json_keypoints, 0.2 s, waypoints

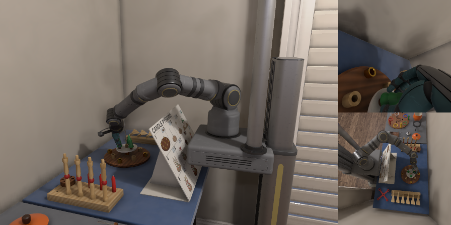R 559 -9 79, -13 -21 -97, 58 -81 10, 21, tips 13 21 104, 20 55 105, 5 55 106. Base. Camera -5 1032 537, 27 -93 -25, -96 -28 0
{"arm": {"points": [574.7, 16.0, 195.7, 547.0, 7.4, 77.4, 571.2, -26.0, 81.5], "thumb": [12.8, 21.2, 104.3], "index": [20.4, 55.2, 105.1], "middle": [5.0, 55.2, 105.9]}, "base": [0.0, 0.0, 0.000]}

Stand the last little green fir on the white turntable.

{"arm": {"points": [575.4, 15.5, 196.5, 542.8, 13.9, 77.3, 576.8, -33.3, 83.0], "thumb": [12.8, 13.2, 104.3], "index": [20.4, 63.2, 105.1], "middle": [5.0, 64.8, 105.1]}, "base": [0.1, -0.1, 0.000]}
